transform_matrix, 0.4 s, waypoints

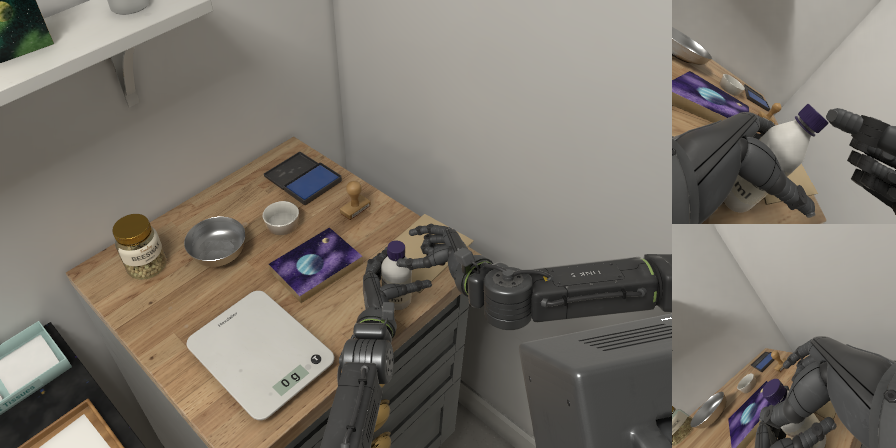R 543 -306 149, 85 43 -31, 46 -89 0, 39, tips 13 4 104, 12 74 105, 5 36 63, -8 34 55, -18 33 50. L 561 -316 73, -5 -100 -8, -100 5 0, 81, tips 13 10 103, 18 -89 104, 3 -90 105, -11 -90 102, -24 -88 86. Camera 54 231 923, 56 -44 -70, -68 -73 -8
right matrix: 0.279 0.456 0.845 0.543 0.140 -0.890 0.434 -0.306 0.950 -0.003 -0.312 0.149; gripper: 0.039; thumb: 0.013 0.004 0.104; index: 0.012 0.074 0.105; middle: 0.005 0.036 0.063; ring: -0.008 0.034 0.055; little: -0.018 0.033 0.050
left matrix: -0.008 -0.999 -0.045 0.561 -0.084 0.046 -0.995 -0.316 0.996 -0.004 -0.084 0.073; gripper: 0.081; thumb: 0.013 0.010 0.103; index: 0.018 -0.089 0.104; middle: 0.003 -0.090 0.105; ring: -0.011 -0.090 0.102; little: -0.024 -0.088 0.086

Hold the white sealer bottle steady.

right matrix: 0.278 0.456 0.845 0.543 0.140 -0.890 0.434 -0.306 0.950 -0.003 -0.312 0.149; thumb: 0.012 0.004 0.104; middle: 0.005 0.037 0.062
left matrix: -0.007 -0.999 -0.045 0.561 -0.084 0.045 -0.995 -0.316 0.996 -0.003 -0.084 0.072; gripper: 0.058; thumb: 0.013 -0.014 0.104; index: 0.018 -0.079 0.106; middle: 0.003 -0.068 0.105; ring: -0.011 -0.072 0.104; little: -0.024 -0.076 0.092
